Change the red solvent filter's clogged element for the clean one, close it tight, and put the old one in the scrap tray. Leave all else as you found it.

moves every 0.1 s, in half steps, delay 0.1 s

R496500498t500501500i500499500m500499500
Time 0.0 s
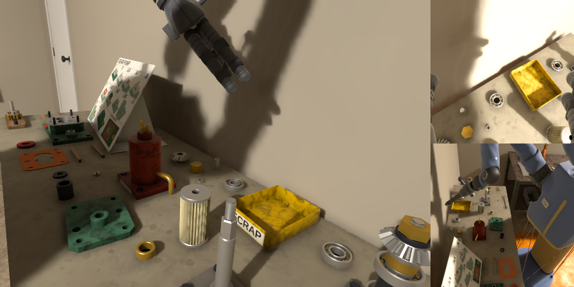C520 R508507388568574503506498400152t500408677i515590678m485590678e503374325

Rt500509500i500491500m500491500e500498496
R498498499t500512500i500488500m500488500e489488495
Rt500511499i500489499m500489499e489488495
Rt500508499i500490499m500490499
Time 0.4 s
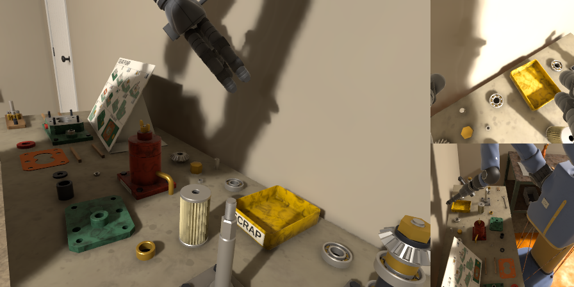C520 R509507388568574503506498400138t500419677i515579679m485579679e502373325

Rt500506500i500489500m500489500
Rt500506500i500488500m500488500
Rt500506500i500488500m500488500
Rt500507500i500488500m500488500
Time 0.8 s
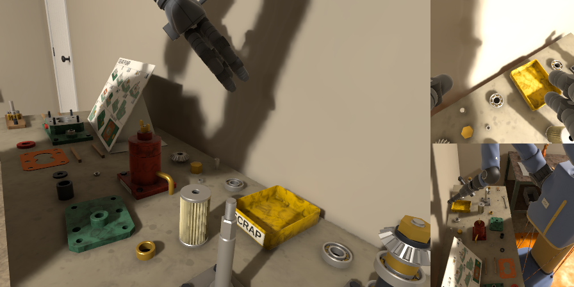C520 R509507388567574503506498400115t500428677i515565678m485565678e501372325

R494500499t500508500i500488500m500488500
R492498498t500509500i500488500m500488500
Rt500509500i500488500m500488500
Rt500509500i500488500m500488500
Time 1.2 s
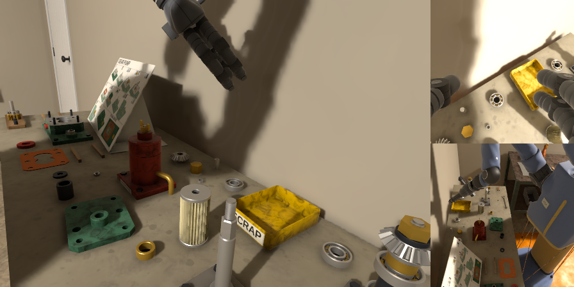C520 R508507388567574503506498400091t500438677i515551678m485551678e501372325

Rt500510500i500495500m500495500
Rt500510500i500495500m500495500
Rt500511500
Rt500501500i500498500m500498500 B496498500
